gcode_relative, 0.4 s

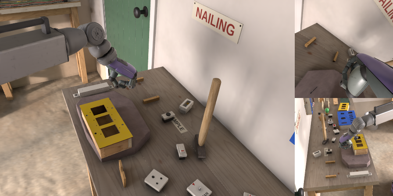R 811 254 103, -10 -4 -99, 97 -25 -8, 0, tips 17 43 102, 21 52 102, 7 34 81, -8 30 73, -17 31 65. Base. Camera 564 -383 601, 37 69 -62, 89 -45 3

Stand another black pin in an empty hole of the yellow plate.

G91 G1 X-3.7 Y-13.8 Z11.7 A-6.1 B-1.7 C14.9 S0.0
